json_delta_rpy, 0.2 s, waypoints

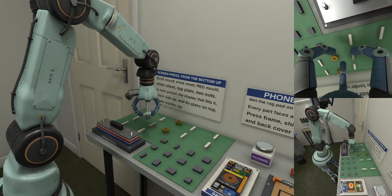R 348 188 73, 1 1 -100, 17 98 1, 40, tips 0 -27 132, 24 14 132, -24 14 133. Base. Camera 147 -530 422, 25 91 -33, 96 -27 0

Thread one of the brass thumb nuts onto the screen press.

{"arm": {"position": {"x": 53.3, "y": -6.1, "z": -2.0}, "rotation": {"roll": -0.4, "pitch": 0.3, "yaw": 20.5}, "thumb": {"thumb_x": 0.0, "thumb_y": -0.2, "thumb_z": 0.0}, "index": {"index_x": 0.1, "index_y": 0.0, "index_z": -0.1}, "middle": {"middle_x": -0.1, "middle_y": 0.0, "middle_z": -0.1}}}
